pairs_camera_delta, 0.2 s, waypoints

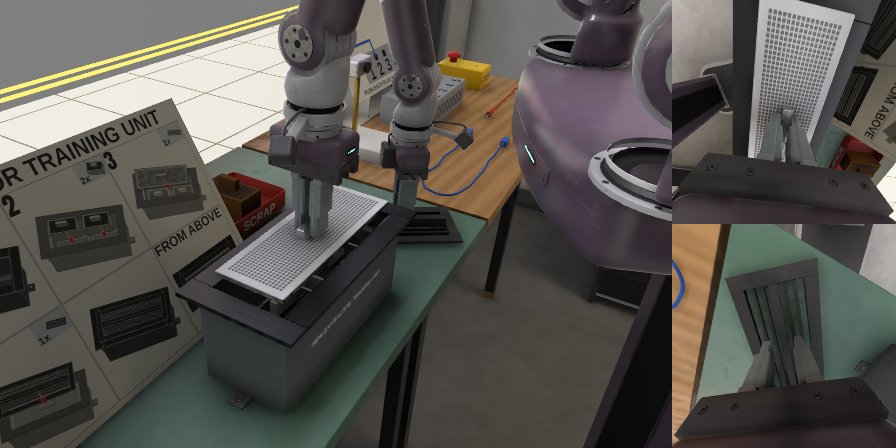R 118 -33 1019, -4 85 52, 8 52 -85, 30. L -30 -3 719, -5 85 53, -86 -30 40, 11. Base. Camera 549, 4 -85 -52

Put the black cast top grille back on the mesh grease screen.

R: position x=-18 y=+3 z=+0 | L: position x=-1 y=+9 z=+6 grip=-11 | base forward=+0 left=+0 turn_left=+0.0
